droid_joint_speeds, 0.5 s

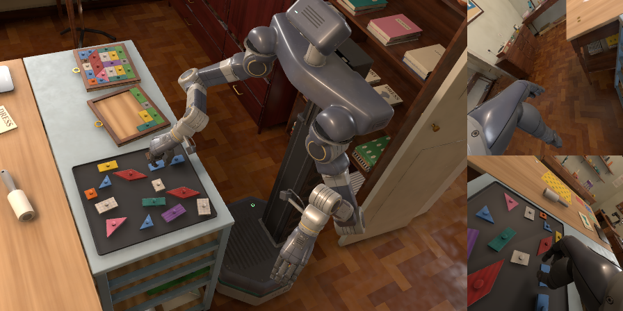R joints 38 50 -85 108 16 -96 72, 479 -119 77, 0 0 -100, 96 -26 0, 10, tips 15 29 124, 16 65 126, 6 43 74, -9 40 66, -21 39 59. L joints 107 38 -61 132 39 -104 16, 310 420 170, 0 0 -100, -87 -50 0, 96, tips 15 12 123, 21 -106 124, 4 -106 125, -13 -107 122, -28 -104 102. Torso joints 616. Base. Camera 848 786 1296, -39 -52 -75, -88 46 14

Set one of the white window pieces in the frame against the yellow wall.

[-0.64, 0.01, 0.02, -0.06, -0.02, -0.07, 0.12, 0.89, 0.000, 0.000, 0.000, 0.000, 0.000, 0.000, 0.000, 0.000, 0.000, 0.000, 0.000, 0.000, 0.000, 0.000, 0.000, 0.01, -0.01, -0.01, 0.00, -0.01, 0.00, 0.00, 0.00, 0.000, 0.000, 0.000, 0.000, 0.000, 0.000, 0.000, 0.000, 0.000, 0.000, 0.000, 0.000, 0.000, 0.000, 0.000, 0.001, 0.000, 0.000, 0.000]
